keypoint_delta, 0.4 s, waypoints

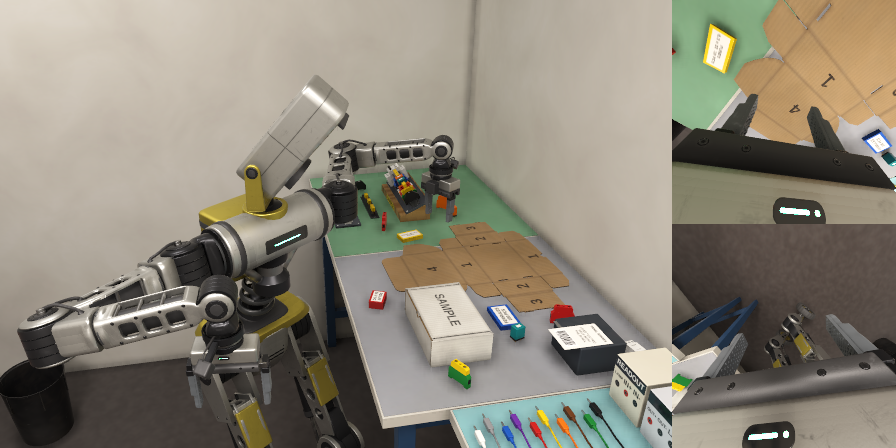R -209 721 794, 0 100 0, -100 0 -3, 110. L 283 750 1592, -1 100 0, 64 1 -77, 70. Base. Camera 896, -2 44 90, 100 4 0

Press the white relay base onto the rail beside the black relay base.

R500500500500501500500500500 L500499500501500500501500500 B531496367
